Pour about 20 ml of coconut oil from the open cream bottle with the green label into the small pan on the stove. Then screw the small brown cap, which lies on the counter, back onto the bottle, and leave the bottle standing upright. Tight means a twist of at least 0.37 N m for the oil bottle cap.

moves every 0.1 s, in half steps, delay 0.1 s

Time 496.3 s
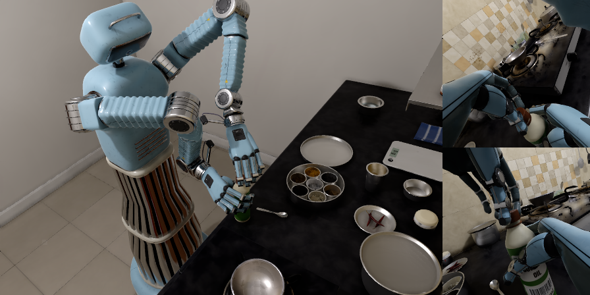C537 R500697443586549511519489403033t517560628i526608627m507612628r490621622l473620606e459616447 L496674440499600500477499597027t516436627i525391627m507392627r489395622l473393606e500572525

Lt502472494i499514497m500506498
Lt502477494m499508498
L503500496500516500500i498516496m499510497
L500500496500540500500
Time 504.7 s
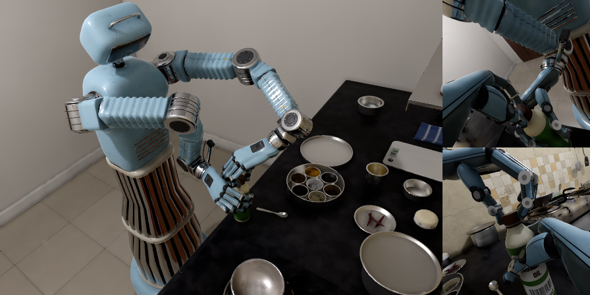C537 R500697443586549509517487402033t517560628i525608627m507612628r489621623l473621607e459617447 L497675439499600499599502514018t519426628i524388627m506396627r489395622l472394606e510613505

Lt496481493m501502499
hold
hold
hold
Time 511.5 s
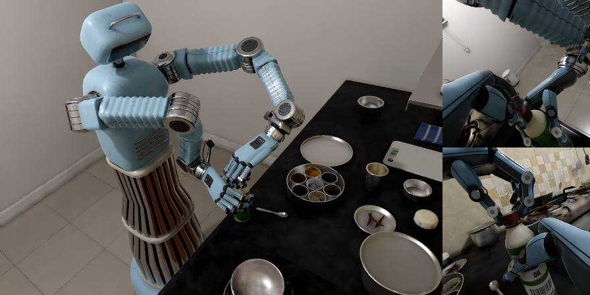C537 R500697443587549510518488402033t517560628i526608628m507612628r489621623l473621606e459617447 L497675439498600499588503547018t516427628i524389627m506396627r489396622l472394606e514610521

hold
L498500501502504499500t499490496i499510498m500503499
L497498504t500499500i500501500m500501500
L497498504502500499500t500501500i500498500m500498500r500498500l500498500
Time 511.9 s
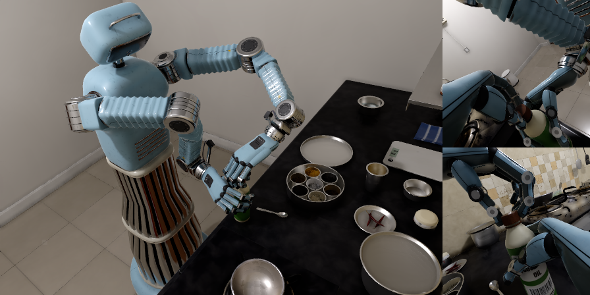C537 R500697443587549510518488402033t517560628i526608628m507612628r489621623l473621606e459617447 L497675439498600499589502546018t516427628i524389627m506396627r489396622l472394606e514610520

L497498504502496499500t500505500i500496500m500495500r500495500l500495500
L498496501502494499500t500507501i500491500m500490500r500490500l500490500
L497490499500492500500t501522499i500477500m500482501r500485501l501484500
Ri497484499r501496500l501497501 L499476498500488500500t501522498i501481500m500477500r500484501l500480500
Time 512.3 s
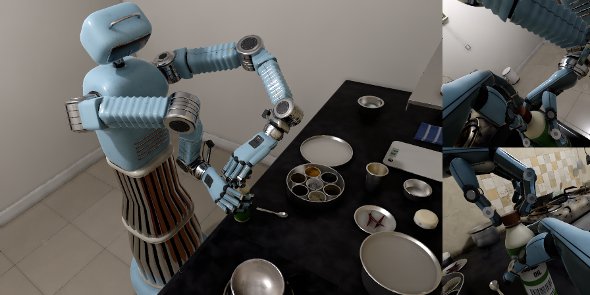C537 R500697443586549511519488402033t517560628i526608628m507612628r489621623l473621606e459617447 L497674439499600500587501550032t516433629i524382627m506388627r489389623l472386606e514608522

L502466499500484500500t501513499i501491500m500485500r500485500
L500468500500486500500t500505499i500504500m500494500l500493500
L500478500500492500500t500498499m500501500l500498500
L502488499500496500500
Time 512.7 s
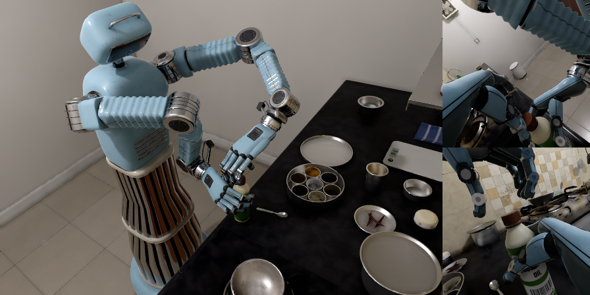C537 R500697442586549511519489403033t517560628i525608627m507612628r490621623l473621607e459616447 L497668439499600500581501558065t516451628i525370628m506371627r489372623l472369606e514604527

hold
hold
hold
R500500500500500500500 L499500498
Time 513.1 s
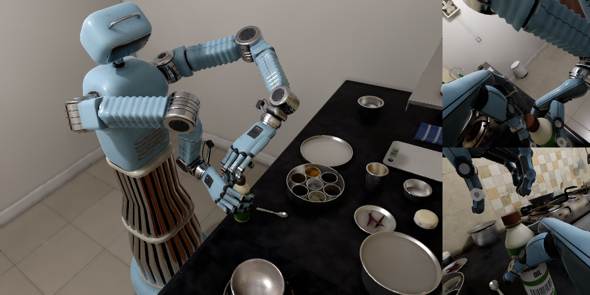C537 R500697442586550511519489403033t517560628i525608627m507612628r490621623l473621607e459616447 L497667439499600500581501559062t516450628i524372628m506372627r489372623l472369606e514603527

hold
hold
hold
R500500500500500500500
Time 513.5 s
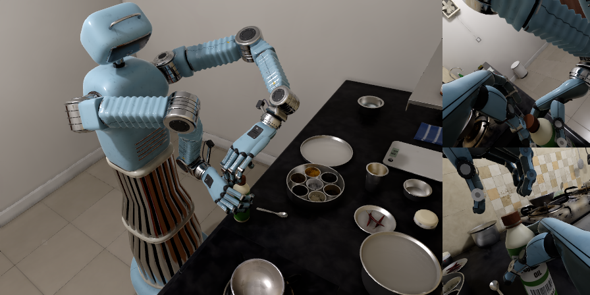C537 R500697442586549511519488403033t517560628i525608627m506612628r490621623l473621607e459616447 L497667439499600500581501559062t516450628i524372628m506372627r489372623l472369606e514603527

hold
hold
hold
hold
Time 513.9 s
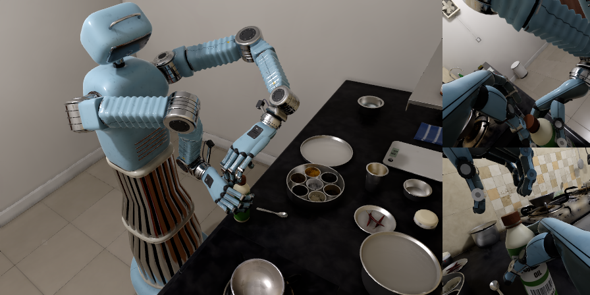C537 R501697442586549511519488403033t517560628i525608627m506612628r490621623l473621607e459616447 L497667439499600500581501559062t516450628i524372628m506372627r489372623l472369606e514603527

R498504501501500502500t500513498i499492500m500492497r500498500l501499500 L502496503500496500500
R497508502504500503500t501500500i500499500m500499500r500500501l500500501 L506488510499492503500
Rt500498500i500502500m500502500r500502500l500502500 L513480518497488504500
Rt500497500i500504500m500504499r500504500l500503500 L520476528496482505500
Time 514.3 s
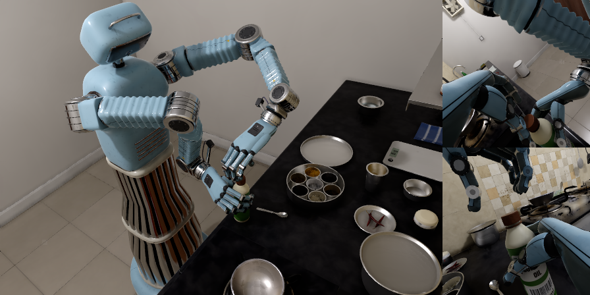C537 R500697442586550511519489402037t517558628i525610627m507613629r490622623l473622607e459616446 L498665441498600499578502563062t516450628i524372628m506372627r489372623l472369606e514602529

Rt499491500i500516500m500512499r500509500l500511499 L526476538492478507500
R501504502500502500500t499477499i500530500m499524499r499520498l500523499 L530478545487478510500
Rt499468498i500539497m499533497r499522499l500525499 L532482549485478513500
R498496501t500481498i499523498m500522499r499514499l500513500 L532486553485480513500
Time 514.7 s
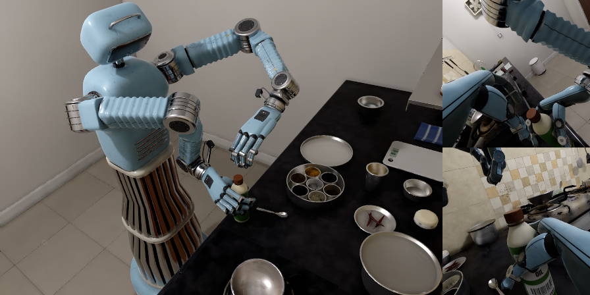C537 R500698443586550511519489402072t516543628i525633628m506631628r490637623l473640607e459617447 L503660449492599491566512574062t516450628i524372628m506372627r489372623l472369606e514601544

Rt500495500i499507500m500509500 L530490554483480514500
Rt500503501i500496501l500501500 L529490552483480514500
Rl500502499 L529492548485482513500
R501500497m500499500 L524492542488484511500
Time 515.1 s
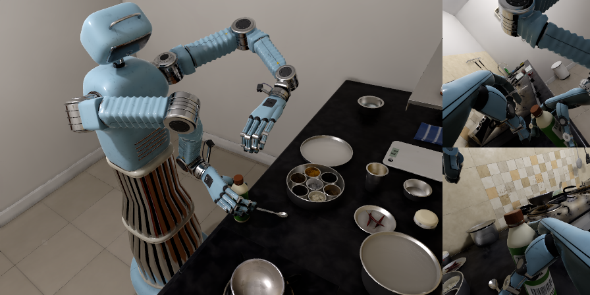C537 R500697443586550511519489402098t516532629i525647627m506647628r489646622l473649606e459616447 L510657460485596476552528581062t516450628i524372628m506372627r489372623l472369606e511605562

Rt500500499 L517494530491488508500
R501498497t500501500 L510496517493494504500
Rt500501500 L505500509
R498498497 L501502502501500502500
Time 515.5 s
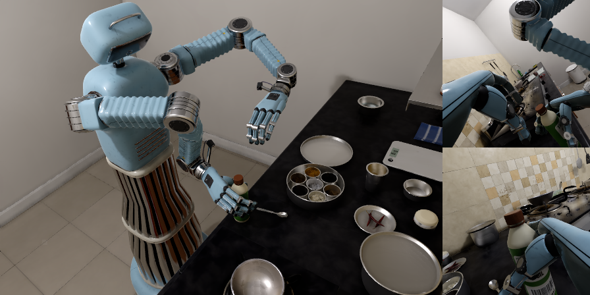C537 R500697442586550511518489402097t516532628i525646627m506646627r489646622l473649606e459616446 L513656466482593468544537582062t516450628i524372628m506372627r489372623l472369606e507607571

R488496495
R478494494
R463490491
R450484489
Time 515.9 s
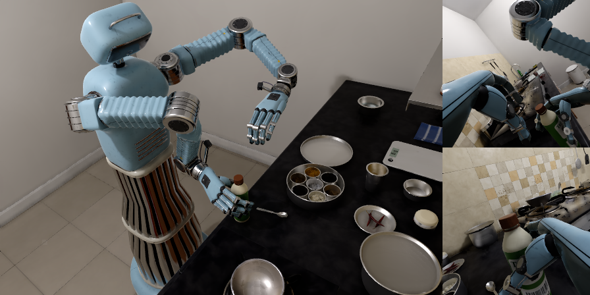C537 R497696441586550511518489402097t516533629i525646627m506646627r489646622l473649606e459616446 L514656466482593468544536582062t516450628i524372628m506372627r489372623l472369606e507607571

R436474488
R427464484
R422458484
R425458485e499486507
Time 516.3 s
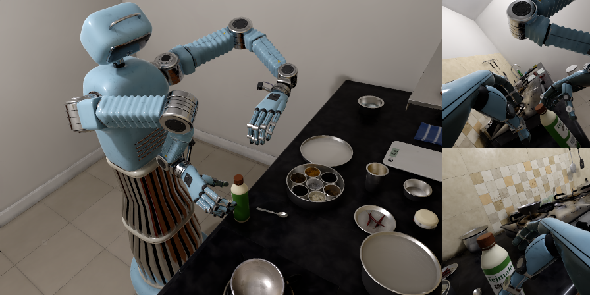C537 R482689438586550511519490402097t516533629i525646627m506646627r489646622l473649606e458613442 L514656466482593468544536582062t516450628i524372628m506372627r489372623l472369606e507607571

R443466488e505484529
R464478493e507486537
R484490495 L500498500
R496496497
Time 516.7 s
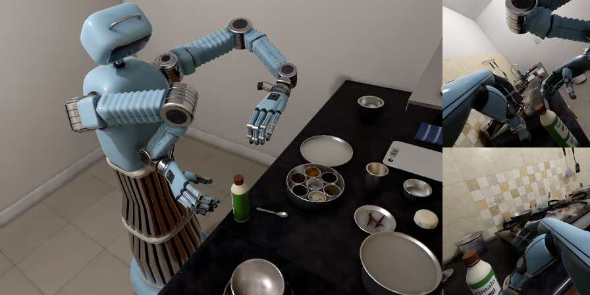C537 R471683436586550511519490402097t516533629i525646627m506646627r489646622l473649606e459609446 L514656466482593468544536582062t516450628i524372628m506372627r489372623l472369606e507607571

hold
hold
hold
hold
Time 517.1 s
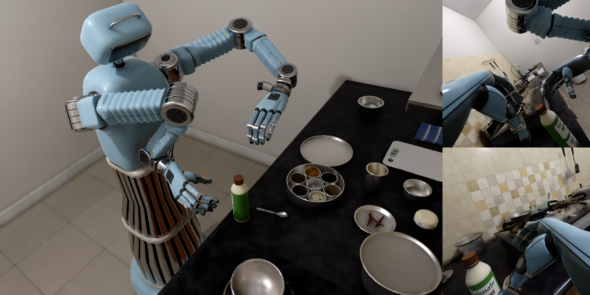C537 R471683436586550511518489402097t516533629i525646627m506646627r489646622l473649606e459609447 L514656466482593469544536582062t516450628i524372628m506372627r489372623l472369606e507607571

hold
L498500501
hold
hold
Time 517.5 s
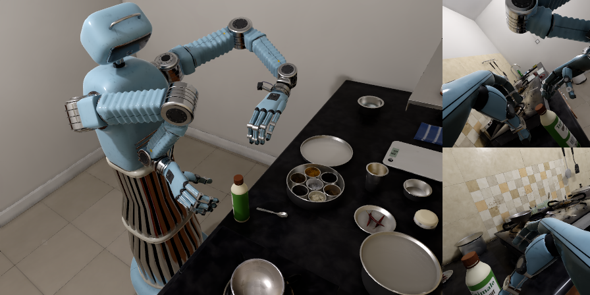C537 R471683436586550511518489402097t516533629i525646627m506646627r489646622l473649606e459609447 L513656466482593469544536582062t516450628i524372628m506372627r489372623l472369606e507607571

hold
hold
hold
hold
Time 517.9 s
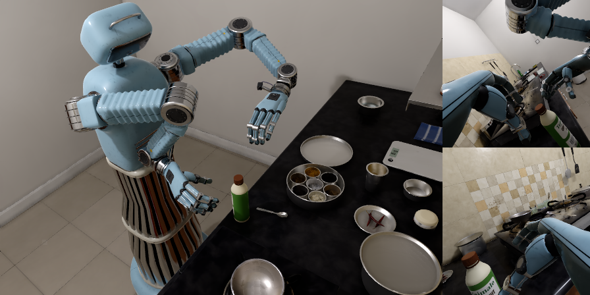C537 R471683436586550511518489402097t516533629i525646627m506646627r489646622l473649606e459609447 L513656466482593469544536582062t516450628i524372628m506372627r489372623l472369606e507607571

hold
hold
hold
hold
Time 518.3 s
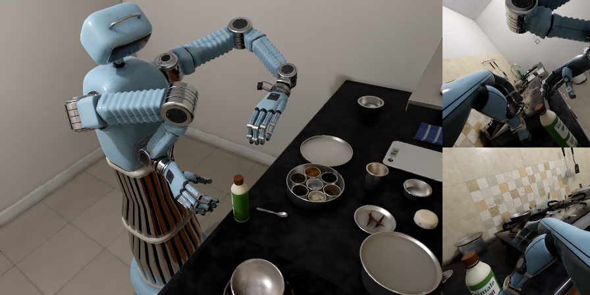C537 R471683436586550511518489402097t516533629i525646627m506646627r489646622l473649606e459609447 L513656466482593469544536582062t516450628i524372628m506372627r489372623l472369606e507607571

hold
hold
hold
hold
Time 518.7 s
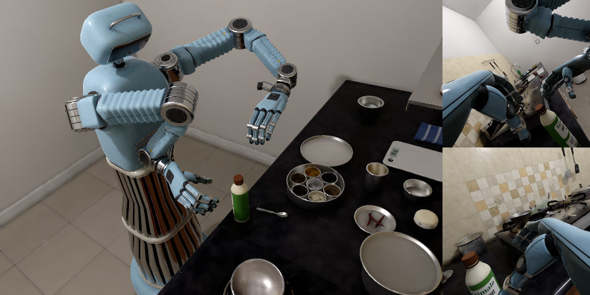C537 R471683436586550511518489402097t516533629i525646627m506646627r489646622l473649606e459609447 L513656466482593469544536582062t516450628i524372628m506372627r489372623l472369606e507607571

hold
hold
hold
hold
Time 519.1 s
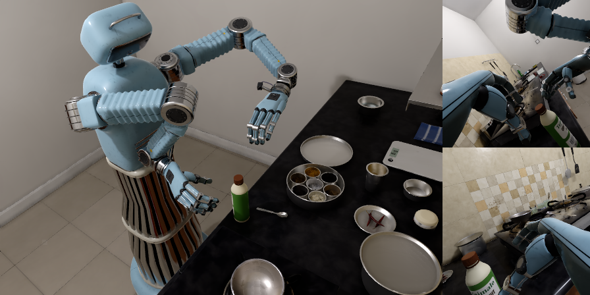C537 R471683436586550511518489402097t516533629i525646627m506646627r489646622l473649606e459609447 L513656466482593469544536582062t516450628i524372628m506372627r489372623l472369606e507607571

done
